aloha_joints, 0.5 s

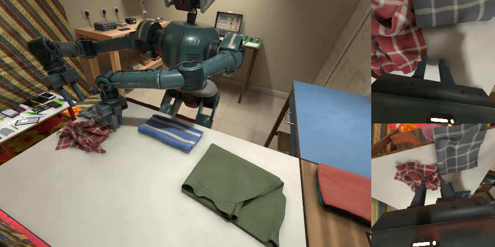R joints 69 56 -54 88 -83 97 -59, 493 -289 872, 0 37 -93, -100 -1 0, 36. L joints 89 -13 -99 60 96 -79 -35, 448 -150 774, -3 -5 -100, -95 31 1, 30. Torso joints 258. Base. Camera 889 336 1275, -73 -27 -62, -40 91 7
[1.549, -0.230, -1.729, 1.044, 1.673, -1.385, -0.619, 0.28, 1.212, 0.982, -0.950, 1.542, -1.441, 1.694, -1.037, 0.33, 0.258, 0.000, 0.000, 0.000]

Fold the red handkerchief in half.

[1.563, -0.132, -1.731, 1.240, 1.656, -1.375, -0.483, 0.28, 1.211, 0.979, -0.941, 1.541, -1.443, 1.703, -1.035, 0.33, 0.255, 0.000, 0.000, 0.000]
